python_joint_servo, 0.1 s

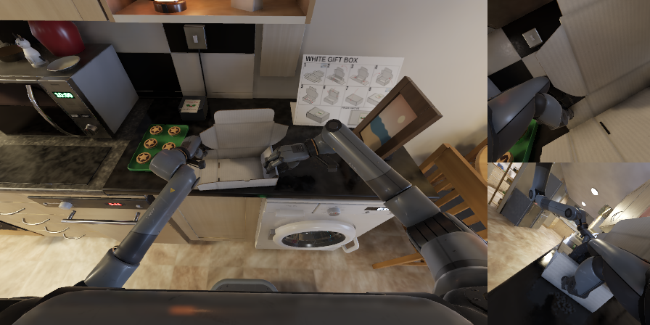R joints 28 44 -29 88 115 -74 -79, 512 -110 38, -6 48 -88, -12 87 48, 24, tips 18 35 121, 26 75 124, 6 75 123, -14 44 64. L joints 1 24 -23 113 2 -47 41, 584 160 53, 35 -25 -90, -94 -3 -35, 0, tips 16 -46 121, 24 -59 127, 6 -57 125, -14 -43 56. Torso joints 757. Base. Head 1 52. Camera 117 1 591, 61 1 -79, 1 -100 0
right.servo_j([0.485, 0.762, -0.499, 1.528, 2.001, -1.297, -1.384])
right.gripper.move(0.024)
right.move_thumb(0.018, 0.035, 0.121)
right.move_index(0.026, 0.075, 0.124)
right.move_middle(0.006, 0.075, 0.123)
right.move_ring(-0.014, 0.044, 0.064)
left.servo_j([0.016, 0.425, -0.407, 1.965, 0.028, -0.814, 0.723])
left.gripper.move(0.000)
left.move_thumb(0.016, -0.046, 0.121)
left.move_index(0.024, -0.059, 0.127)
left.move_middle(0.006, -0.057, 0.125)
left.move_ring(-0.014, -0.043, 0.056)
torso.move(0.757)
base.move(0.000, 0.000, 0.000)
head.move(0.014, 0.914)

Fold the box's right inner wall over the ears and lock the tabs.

right.servo_j([0.507, 0.733, -0.530, 1.455, 1.990, -1.321, -1.380])
right.gripper.move(0.005)
right.move_thumb(0.020, 0.056, 0.113)
right.move_index(0.025, 0.061, 0.121)
right.move_middle(0.006, 0.061, 0.120)
right.move_ring(-0.013, 0.044, 0.063)
left.servo_j([0.028, 0.421, -0.413, 1.933, 0.037, -0.809, 0.719])
left.move_thumb(0.019, -0.069, 0.109)
left.move_index(0.023, -0.035, 0.117)
left.move_middle(0.006, -0.040, 0.117)
left.move_ring(-0.013, -0.043, 0.056)
torso.move(0.755)
